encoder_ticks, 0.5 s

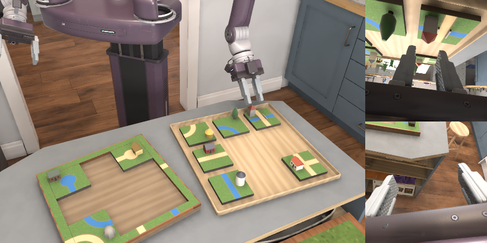R joints 55 16 58 131 -77 -63 122, 287 -177 211, 70 51 -50, 71 -56 43, 94. L joints 115 39 49 99 -68 -45 -9, 62 527 78, 51 45 -73, -65 76 1, 33. Torso joints 836. Base. Camera 993 633 688, -74 -28 -61, -35 94 0
2678,2230,2708,3537,1167,1335,3433,94,3360,2490,2601,3175,1276,1535,1941,33,836,0,0,2048

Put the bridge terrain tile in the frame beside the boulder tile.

2678,2230,2708,3537,1167,1335,3433,94,3359,2569,2615,3104,1296,1526,1913,33,836,0,0,2048
